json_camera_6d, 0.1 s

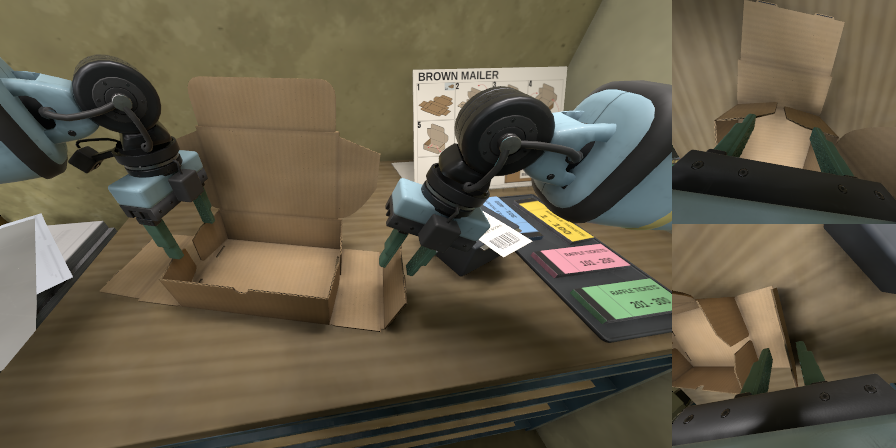R 96 58 367, -29 72 63, 95 31 9, 34. L -241 14 402, 0 76 65, 19 -64 74, 76. Base. Head -1 40. Camera 352, 0 -77 -64
{"right": {"position": [0.096, 0.058, 0.367], "rotation": [0.130, -0.627, 0.768, 0.948, 0.305, 0.089], "gripper": 0.034}, "left": {"position": [-0.241, 0.014, 0.402], "rotation": [-0.982, -0.124, 0.145, 0.191, -0.640, 0.745], "gripper": 0.076}, "base": [0.000, 0.000, 0.000], "head": [-0.017, 0.695]}

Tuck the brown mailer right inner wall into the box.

{"right": {"position": [0.092, 0.066, 0.374], "rotation": [0.139, -0.628, 0.766, 0.949, 0.306, 0.079], "gripper": 0.000}, "left": {"position": [-0.241, 0.018, 0.406], "rotation": [-0.982, -0.125, 0.144, 0.191, -0.633, 0.750], "gripper": 0.076}, "base": [0.000, 0.000, 0.000], "head": [-0.018, 0.693]}
